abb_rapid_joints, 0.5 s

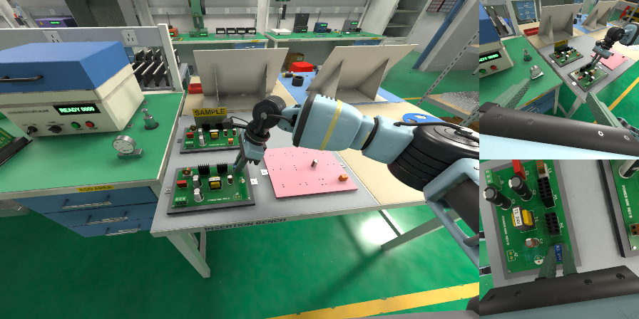R joints 119 22 -88 81 -80 70 -37, 574 -18 31, -3 39 -92, 100 6 0, 12. L joints 45 60 49 127 -78 97 -9, 391 410 287, 71 -48 -52, -62 -77 -13, 110. Torso joints 317. Base. Head -3 45. Camera 223 -5 420, 70 -4 -71, -6 -100 0
T_ROB_R: MoveAbsJ [118.8,22.0,-88.4,81.4,-80.2,70.4,-36.7], vmax, fine, tool0;
T_ROB_R: g_MoveTo 11.8;
T_ROB_L: MoveAbsJ [44.8,60.2,49.1,127.2,-77.7,96.9,-9.1], vmax, fine, tool0;
T_ROB_L: g_MoveTo 110.0;
Set_torso [317.0];
Set_base [0.0,0.0,0.0];
Set_head [-3.2,45.3];

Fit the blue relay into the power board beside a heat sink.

T_ROB_R: MoveAbsJ [118.6,22.0,-88.5,81.5,-80.3,70.2,-36.7], vmax, fine, tool0;
T_ROB_R: g_MoveTo 26.8;
Set_base [0.1,-0.1,0.0];
Set_head [-3.1,45.3];
